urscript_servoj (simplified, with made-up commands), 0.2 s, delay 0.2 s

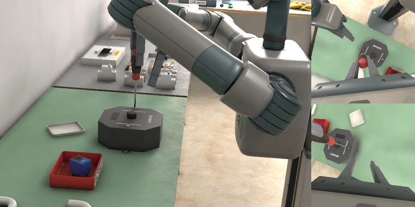R joints 101 80 -79 140 -75 78 57, 416 -294 975, 24 33 -91, 15 -94 -31, 58. L joints 121 -6 -88 84 -60 92 -57, 459 -179 1087, 0 0 -100, -53 85 0, 28. Torso joints 590. Base. Camera 277 1380 1512, 7 -94 -34, -99 -9 5
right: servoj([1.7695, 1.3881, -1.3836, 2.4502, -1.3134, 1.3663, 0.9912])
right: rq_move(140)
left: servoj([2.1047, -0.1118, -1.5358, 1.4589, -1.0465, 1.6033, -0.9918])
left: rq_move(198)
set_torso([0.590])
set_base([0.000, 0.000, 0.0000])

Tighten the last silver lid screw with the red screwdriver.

left: servoj([1.9860, -0.1167, -1.3931, 1.4720, -1.1751, 1.7247, -2.0178])
left: rq_move(255)
